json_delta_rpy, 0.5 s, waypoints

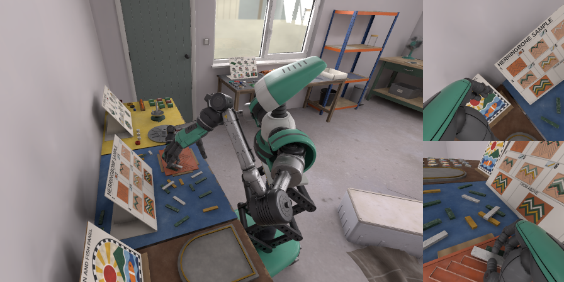R 555 -93 21, -41 30 -86, 44 89 10, 2, tips 18 33 107, 18 57 108, 7 45 63, -10 43 55, -22 42 51. L 445 318 404, 0 0 -100, -98 -19 0, 96, tips 15 12 123, 21 -106 124, 4 -106 125, -13 -107 122, -28 -104 102. Base. Camera 383 881 837, -2 -84 -55, -100 1 3

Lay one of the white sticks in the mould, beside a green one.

{"right": {"position": {"x": 2.6, "y": 4.8, "z": -9.5}, "rotation": {"roll": -0.1, "pitch": 1.1, "yaw": 0.0}, "grip": 0.00, "thumb": {"thumb_x": 0.7, "thumb_y": 6.7, "thumb_z": -3.2}, "index": {"index_x": 1.0, "index_y": -5.6, "index_z": -2.9}, "middle": {"middle_x": 0.0, "middle_y": 0.0, "middle_z": 0.6}, "ring": {"ring_x": -0.2, "ring_y": 0.3, "ring_z": -0.1}, "little": {"little_x": 0.4, "little_y": 0.0, "little_z": -0.1}}, "left": {"position": {"x": -0.3, "y": -0.1, "z": 0.1}}, "base": {"forward": 0.1, "left": 0.0, "turn_left": 0.0}}
